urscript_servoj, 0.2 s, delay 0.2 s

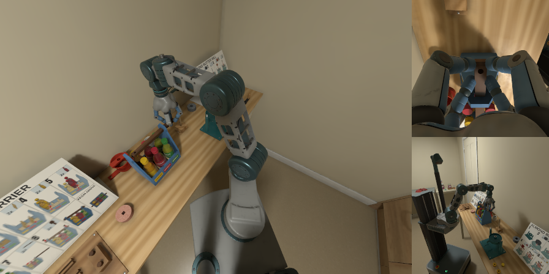R joints 17 -59 23 78 1 80 -140, 529 235 226, -1 -2 -100, -100 -2 1, 25, tips 0 -22 155, 23 0 156, 0 23 156, -22 0 156. Torso joints 575. Base. Camera 13 149 733, 59 -11 -80, -19 -98 0
servoj([0.2895, -1.0342, 0.4040, 1.3587, 0.0234, 1.3970, -2.4448])
rq_move(215)
set_thumb([0.000, -0.022, 0.155])
set_index([0.023, 0.000, 0.156])
set_middle([0.000, 0.023, 0.156])
set_ring([-0.022, 0.000, 0.156])
set_torso([0.575])
set_base([0.000, 0.000, 0.0000])

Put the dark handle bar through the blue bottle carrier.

servoj([0.2844, -1.0304, 0.4036, 1.3592, -0.0098, 1.4000, -2.4132])
rq_move(238)
set_thumb([0.001, 0.000, 0.144])
set_index([-0.017, 0.001, 0.127])
set_middle([0.002, -0.016, 0.128])
set_ring([0.016, 0.001, 0.130])
set_base([0.000, 0.000, -0.0001])
